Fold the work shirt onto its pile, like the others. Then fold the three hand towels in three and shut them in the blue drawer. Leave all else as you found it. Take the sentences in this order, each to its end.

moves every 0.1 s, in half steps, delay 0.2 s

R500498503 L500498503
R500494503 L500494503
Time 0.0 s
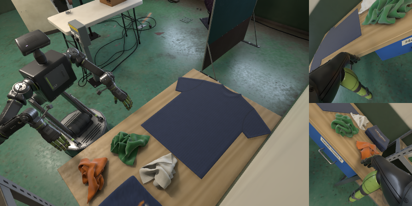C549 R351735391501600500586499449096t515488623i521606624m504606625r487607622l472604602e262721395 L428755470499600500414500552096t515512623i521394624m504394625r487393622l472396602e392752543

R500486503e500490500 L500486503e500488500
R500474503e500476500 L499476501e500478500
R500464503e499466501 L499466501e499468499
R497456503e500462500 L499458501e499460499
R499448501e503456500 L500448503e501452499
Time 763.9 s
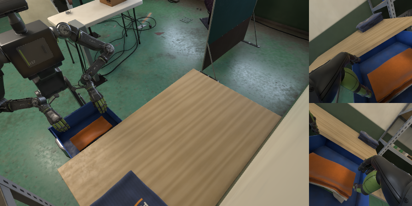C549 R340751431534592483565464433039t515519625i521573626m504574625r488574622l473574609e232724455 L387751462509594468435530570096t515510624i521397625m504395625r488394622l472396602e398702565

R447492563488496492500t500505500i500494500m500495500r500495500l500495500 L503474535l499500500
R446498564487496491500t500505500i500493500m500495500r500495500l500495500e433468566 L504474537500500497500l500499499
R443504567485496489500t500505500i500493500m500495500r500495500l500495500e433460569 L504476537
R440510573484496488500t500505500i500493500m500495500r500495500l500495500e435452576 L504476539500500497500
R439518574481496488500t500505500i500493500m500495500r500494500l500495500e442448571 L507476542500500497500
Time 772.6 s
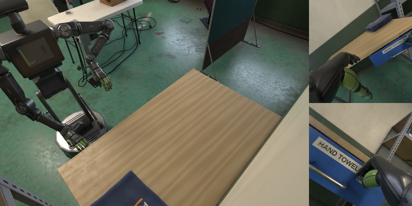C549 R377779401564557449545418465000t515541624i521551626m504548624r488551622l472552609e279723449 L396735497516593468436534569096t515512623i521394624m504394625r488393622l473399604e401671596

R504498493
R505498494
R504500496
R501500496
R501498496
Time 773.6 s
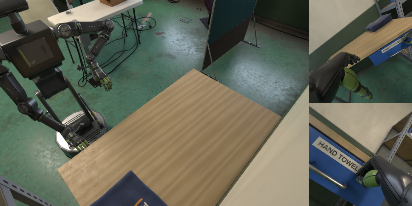C549 R379779399564557449545418464000t515541624i521551626m504548624r488551622l472552609e284721448 L396735497516593468436534569096t515512623i521394624m504394625r488393622l473399604e401671596

R503498497
R503498497
R503500497
R503500497
R503498497t500504499
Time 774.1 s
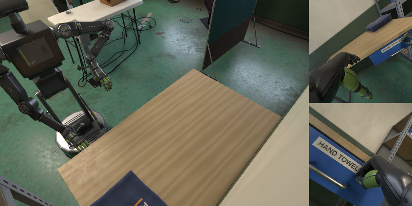C549 R380779398564557449545418464000t515541623i521551625m504548624r488551622l472552609e286721448 L396735497516593468436534569096t515512623i521394624m504394625r488393622l473399604e401671596

R501498496
R501498496
R501498496
R503498497i500497499
R504498496
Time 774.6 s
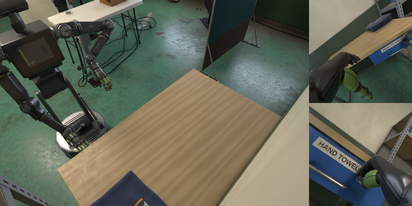C549 R381779397564557449545418464000t515541623i521551625m504548624r488551622l472552609e289720448 L396735497516593468436534569096t515512623i521394624m504394625r488393622l473399604e401671596

hold
R499500499
hold
R499498499
hold
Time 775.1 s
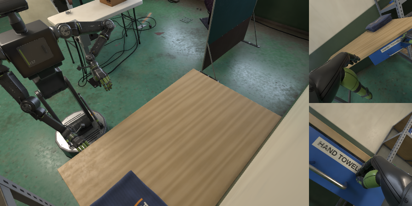C549 R381779397564557449545418465000t515541624i522551625m505548624r488551622l472552609e290719448 L396734497516593468436534569096t515512623i521394624m504394625r488393622l473399604e401671596

hold
hold
R492500509t500499500i500503501m499507502r499505502l499505501
R482498516501500501500t499478504i501523505m499528506r498522505l496521503
R470498526t499454501i501543502m499546503r499544503l498542498
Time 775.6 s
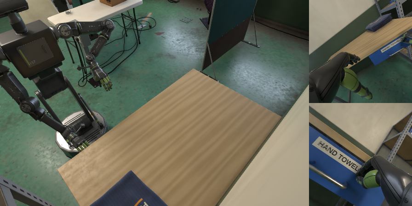C549 R381779397564557449545418465000t515541624i522551625m504548624r488551622l472552609e289719448 L396735497516593468436534569096t515512623i521394624m504394625r488393622l473399604e401671596

R463496531501500501500t501453499i499548497m500545500r500545499l501542493
R459496535t501466496m501532497r500530497l503528492
R457494537501500501500i499518495m501517496r502515496l503510496
R456492535503500503500m500507498r501508497l501507496
R456490533504500504500
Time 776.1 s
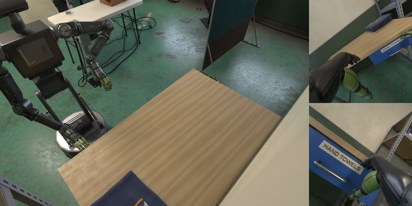C549 R373779405563559450546419463095t515491624i521600626m504602627r486601624l471599605e273725450 L396734496516593468436534569096t515512623i521394624m504394625r488393622l473399604e401671596

R454488528506502505500
R454482526507502507500
R453476521509500508500e432506535
R450472519509500508500
R448470515509502508500
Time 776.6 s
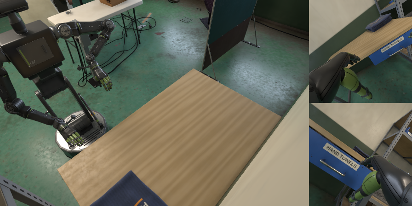C549 R361776413559565452550424458096t515488623i521601626m504606625r487607621l473602603e255729456 L396735497516593468436534569096t515512623i521394624m504394625r488393622l473399604e401671596

R448466512509502508500
R449466510509502508500
R451466509509502508500
R452466507509502508500
R454466506510502510500
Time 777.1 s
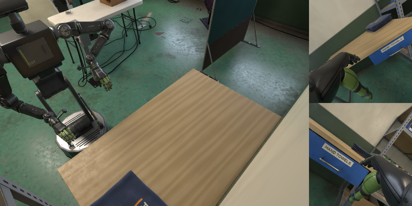C549 R347768417553574458555432451096t515488623i521601626m504606625r487607621l473602603e238728468 L396735497516593468436534569096t515512623i521394624m504394625r488393622l473399604e401671596

R456466506510502510500
R458466504512502508500
R456466503512504508500
R455464502510504510500
R456462500512502511500e456464451
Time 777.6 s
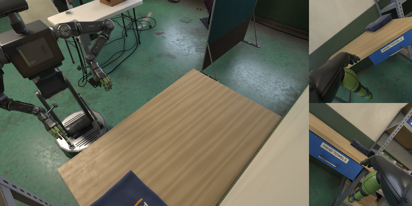C549 R335759419546581464559442444096t515488623i521601626m504606625r487607621l473602603e225723466 L396734497516593468436534569096t515512623i521394624m504394625r488393622l473399604e401671596

R458462499513502509500e460462449
R460462496510502507500e466464457
R464466494509502508500e470466464
R472470495507502507500e478470471
R480476495504502504500
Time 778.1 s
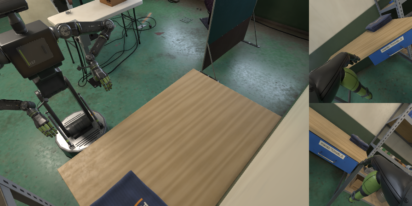C549 R323749419539588472562453437096t515488623i521601626m504606625r487607621l473602603e213714454 L396735497516593468436534569096t515512623i521394624m504394625r488393622l473399604e401671596

R489488498503502503500
hold
hold
hold
hold
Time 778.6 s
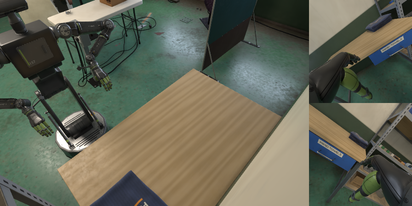C549 R320746419535590474562457435096t515488623i521601626m504606625r487607621l473602603e210709450 L396734497516593468436534569096t515512623i521394624m504394625r488393622l473399604e401671596

hold
hold
hold
hold
hold
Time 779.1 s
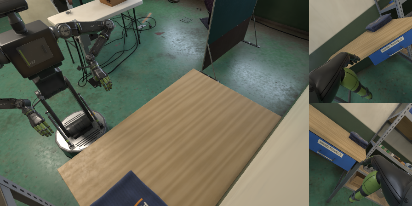C549 R320746419535590474562457435096t515488623i521601626m504606625r487607621l473602603e210709450 L396734497516593468436534569096t515512623i521394624m504394625r488393622l473399604e401671596

hold
hold
hold
hold
hold
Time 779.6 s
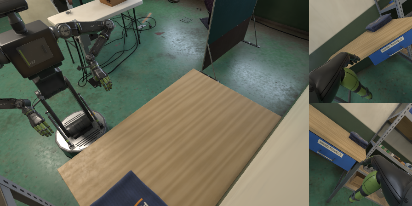C549 R320746419535590474562457435096t515488623i521601626m504606625r487607621l473602603e210709450 L396734497516593468436534569096t515512623i521394624m504394625r488393622l473399604e401671596

done
